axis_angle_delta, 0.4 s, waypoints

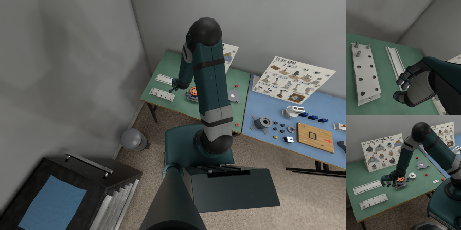R 530 114 139, 0 -1 -100, 97 22 0, 15, tips 15 32 124, 24 62 125, 6 62 125. Base. Camera -4 169 926, 36 -2 -93, -7 -100 0

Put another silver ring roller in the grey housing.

position: 2.6 15.9 -4.8; rotation: 0.06 0.01 1.00 14.5; gripper: 1.5; index: 0.0 0.0 0.0; middle: 0.0 0.0 0.1
base: 0.0 0.0 0.0
